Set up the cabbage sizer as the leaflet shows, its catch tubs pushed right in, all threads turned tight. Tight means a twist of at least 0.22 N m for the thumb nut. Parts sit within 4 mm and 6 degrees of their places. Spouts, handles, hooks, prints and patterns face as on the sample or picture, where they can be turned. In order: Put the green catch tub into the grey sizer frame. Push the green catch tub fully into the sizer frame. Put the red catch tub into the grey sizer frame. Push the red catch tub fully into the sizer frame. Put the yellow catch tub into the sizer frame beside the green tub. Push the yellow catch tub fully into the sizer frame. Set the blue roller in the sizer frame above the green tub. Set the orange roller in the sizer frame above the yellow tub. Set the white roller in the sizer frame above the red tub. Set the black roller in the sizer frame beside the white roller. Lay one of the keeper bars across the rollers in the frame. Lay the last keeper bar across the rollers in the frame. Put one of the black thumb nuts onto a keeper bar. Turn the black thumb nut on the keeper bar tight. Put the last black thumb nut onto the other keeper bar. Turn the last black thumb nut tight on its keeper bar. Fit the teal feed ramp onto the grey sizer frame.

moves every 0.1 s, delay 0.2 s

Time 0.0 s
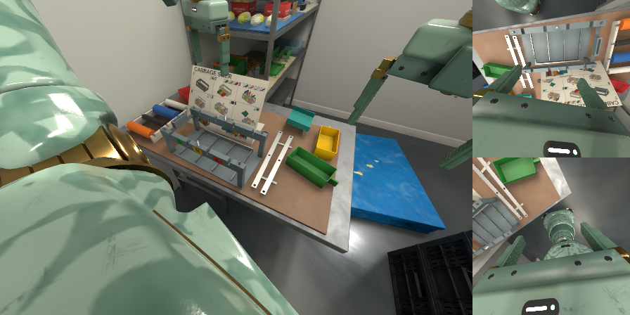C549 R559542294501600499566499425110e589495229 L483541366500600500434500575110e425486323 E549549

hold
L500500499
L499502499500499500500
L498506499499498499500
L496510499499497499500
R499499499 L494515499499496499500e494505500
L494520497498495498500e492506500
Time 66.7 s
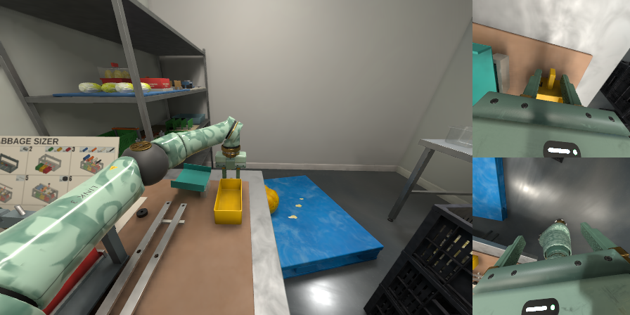C525 R607544260501600499557499418110e624514194 L496590383500600501600500497038e452539325 E525525

hold
L500499499501500500462
hold
hold
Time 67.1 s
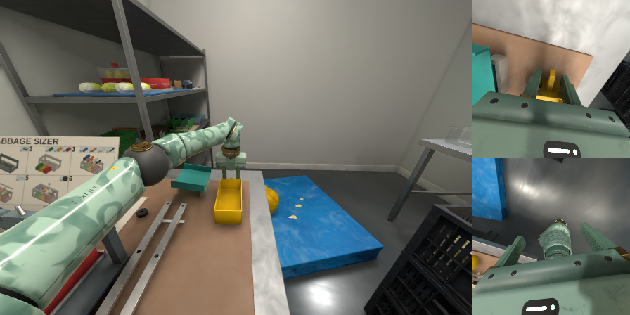C525 R607544260500600499557499418110e624514194 L496590383500600502600500497035e452539325 E525525

hold
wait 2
L499492500
L499485499
L499480498
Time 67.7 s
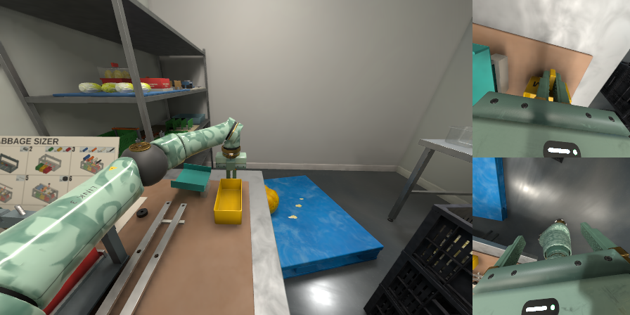C525 R607544260500600499557499418110e624514194 L496590383500600502600500497009e451538325 E525525

L499479496
L499476492499500500500
L497475486
L496470475
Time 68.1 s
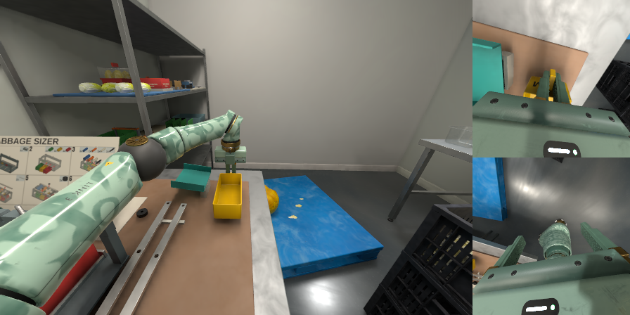C525 R607544260501600499557499418110e624514194 L496582382500600502600500497009e450533324 E525525

L495465465
L494461460
L493461458
L493461458
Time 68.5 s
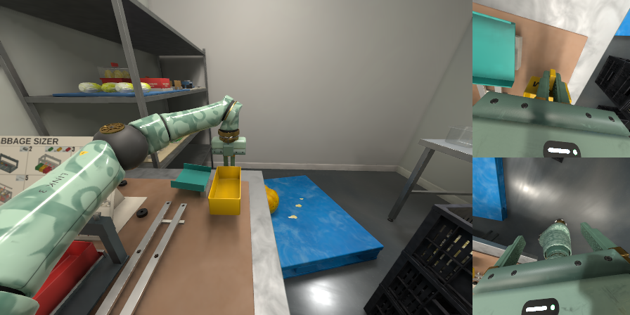C525 R607544260500600499557499418110e624514194 L494568371500600503600500497009e438525322 E525525

L493461458
L494462459
L495465462
L496472471
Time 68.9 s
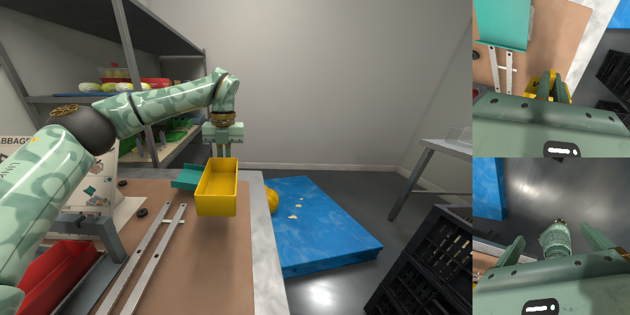C525 R607544260500600499557499418110e624514194 L491550351500600502600500497009e429516318 E525525

L497480480
L498489489
hold
L500499499
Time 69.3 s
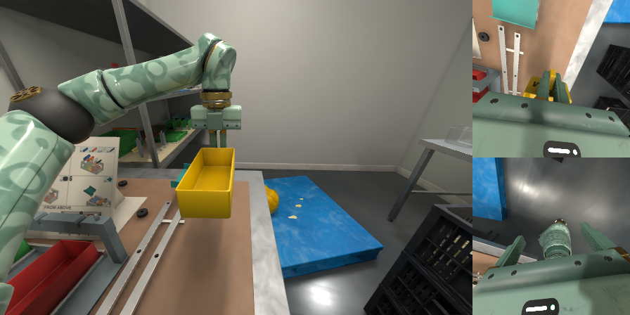C525 R607544260500600499557499418110e624514194 L490542342500600502600500497009e426511315 E525525

hold
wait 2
B498501501
B492504505
B483508511
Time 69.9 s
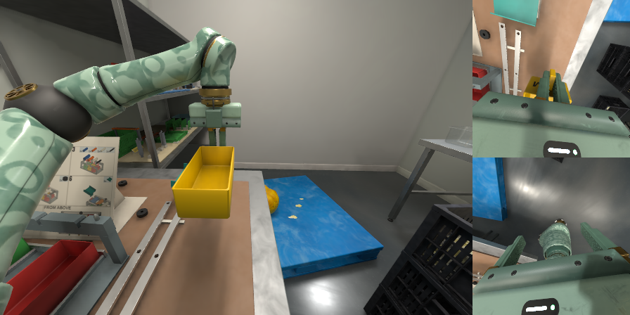C525 R607544260500600499557499418110e624514194 L490542342500600502600500497009e426511315 E525525

B474512516
B465516521
B458519526
B452522530
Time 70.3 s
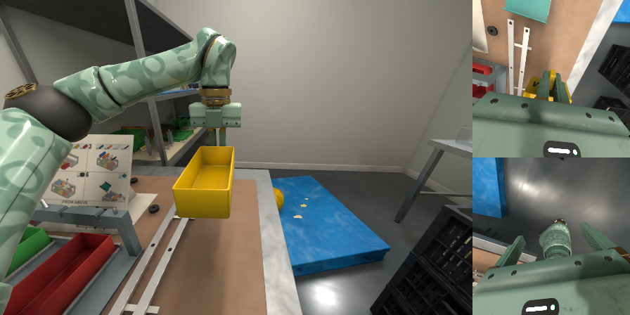C525 R607544260500600499557499418110e622514193 L490542342500600501600500497009e423511313 E525525

B446524533
B442526535
B439527537
B437528538
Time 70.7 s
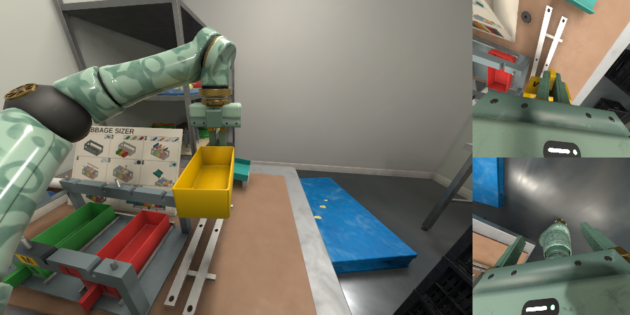C525 R607544260500600499557499418110e621514193 L490542342500600501600500497009e421511312 E525525

B437528538
B439527537
B442526536
B445524534
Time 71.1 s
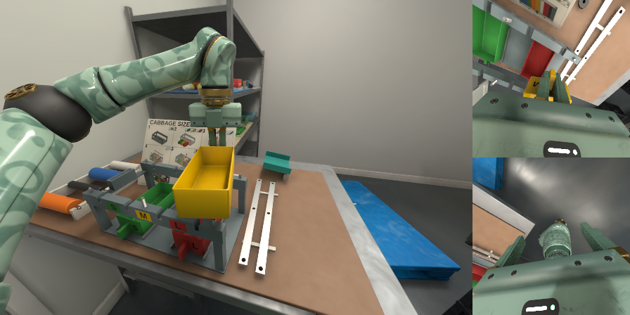C525 R607544260501600499557499418110e622514193 L490542342500600502600500497009e422511312 E525525

B451522530
B457520526
B465516522
B473512517
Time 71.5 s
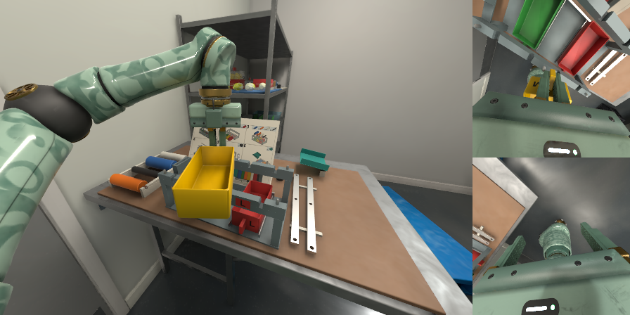C525 R607544260501600499557499418110e623514194 L490542342501600502600499497009e423511314 E525525

B482509512
B490505506
hold
hold
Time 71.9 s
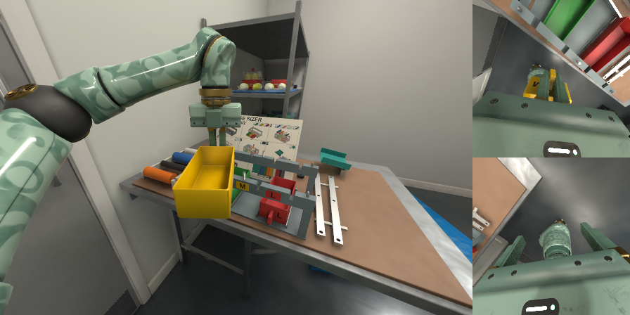C525 R607544260501600499557499418110e625514194 L490542342501600502600499497009e426511315 E525525

hold
hold
L499499498500501500500
L499499495500506500500
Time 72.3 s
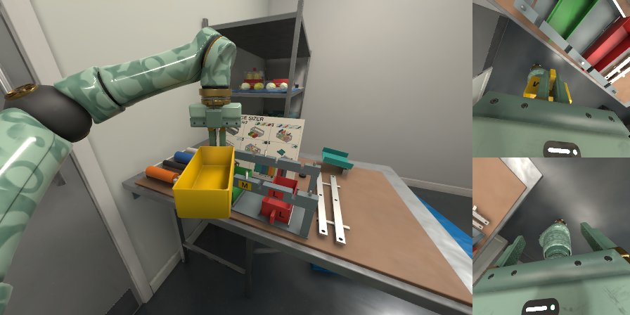C525 R607544260501600499557499418110e624514194 L490542342500600502600500497009e426511315 E525525

L498499490500512500500
L495499482499520500500
L494499477499528500500
L494499473499532500500
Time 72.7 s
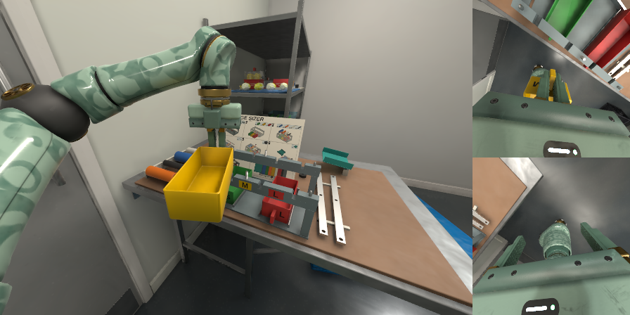C525 R607544260500600499557499418110e624514194 L489542339500600502599500484009e424511314 E525525

L493499471499534500500
L493499471499535500500
L493500471499535500500
L494499471499535501500
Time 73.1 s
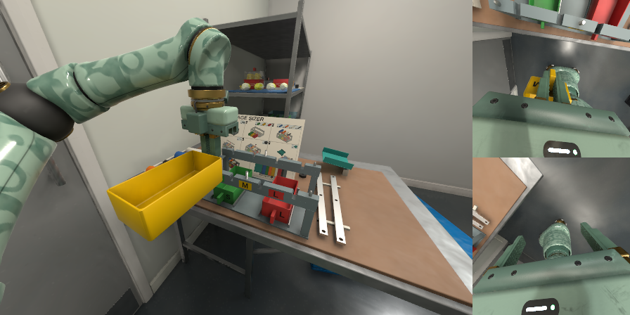C525 R607544260500600499557499418110e624514194 L486542328501600502579501439009e418510312 E525525

L493499471500535501500
L493499471500535500500
L493500471499535500500
L494502471499535501500
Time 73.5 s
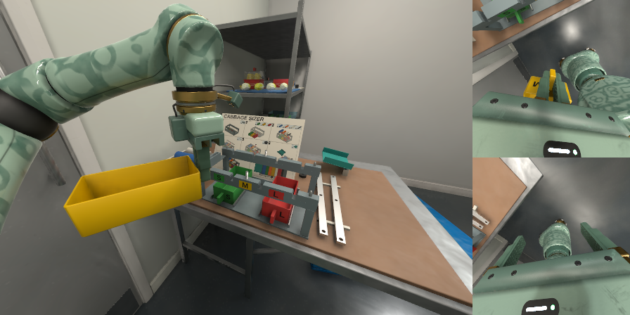C525 R607544260500600499557499418110e624514194 L484542315501600503537502407009e414510310 E525525

L494504471499535501500
L494507472499536501500
L495512475499536500500
L496518479499535500500
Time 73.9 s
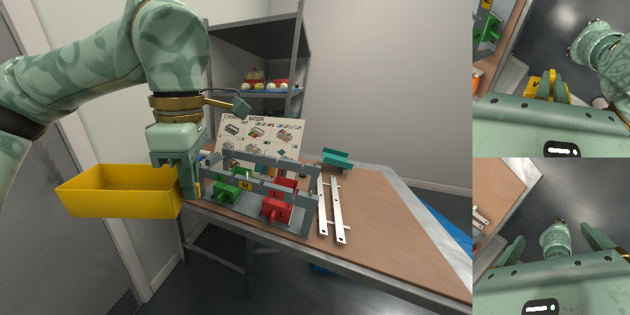C525 R607544260500600499557499418110e624514194 L481543303501600502484502401009e411510309 E525525

L498522484499535501500
L500526491500535501500
L502527497500535500500
L502527501500535500500
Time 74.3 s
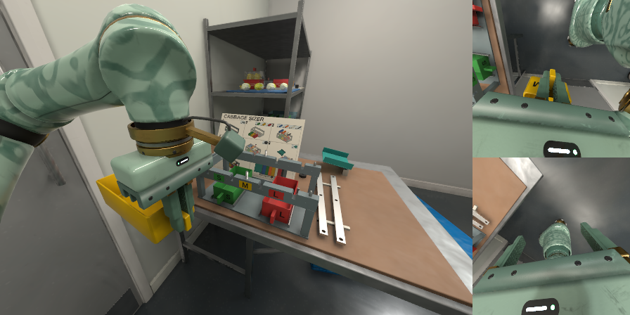C525 R607544260500600499557499418110e624514194 L480552295501600501436501424009e411514311 E525525

L503527504500535500500
L503527506500535500500
L503527506500535500500
L503527507501535500500e502507503
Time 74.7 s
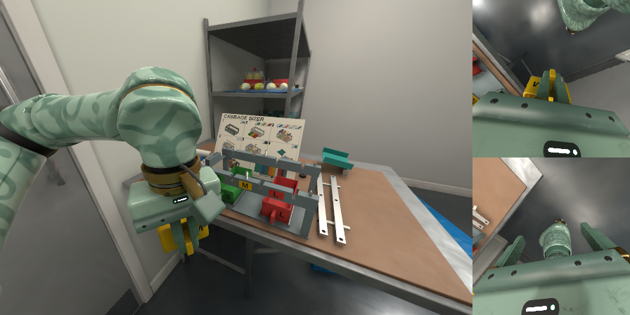C525 R607544260501600499557499418110e624514194 L482565296501600501406501467009e411520314 E525525

L504526507501534500500
L504523506501531500500
L503520505500527500500
L501514504500520500500
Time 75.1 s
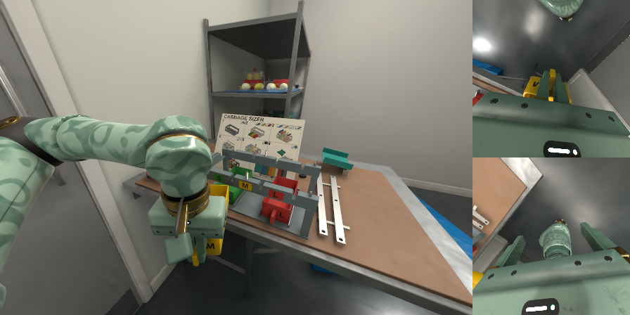C525 R607545260500600499557499418110e625515194 L484578300501600501403501524009e412525316 E525525

L501508502501512500500
L501504501501507500500
L500503501501505500500
hold
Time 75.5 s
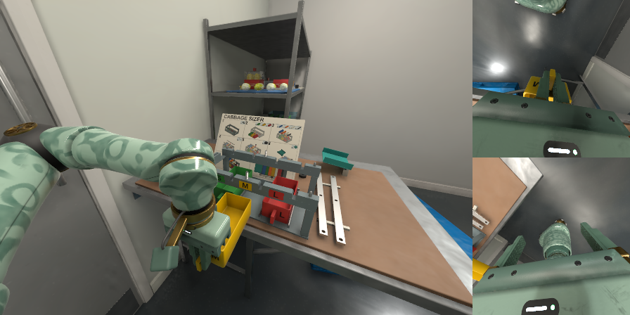C525 R607545260501600499557499418110e625514194 L484583301501600501410501544009e413527317 E525525

hold
L500499499
hold
hold
hold
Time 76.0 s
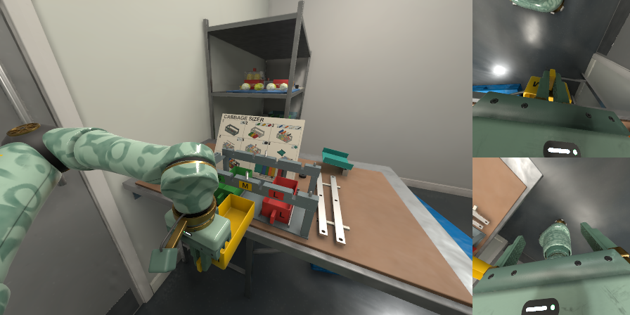C525 R607545260501600499557499418110e625514194 L484584301501600501411500546009e413527317 E525525

L503499504500501500500
L507499510
L509500514
L508501515500501499500
L507505514
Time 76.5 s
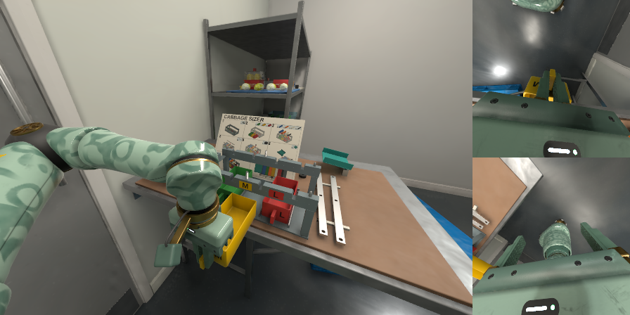C525 R607545260501600499557499418110e624514194 L487584305500600500412500547009e415527318 E525525

L506509512
L507508512501499500500
L507505513501498500500
L507504513499497501500
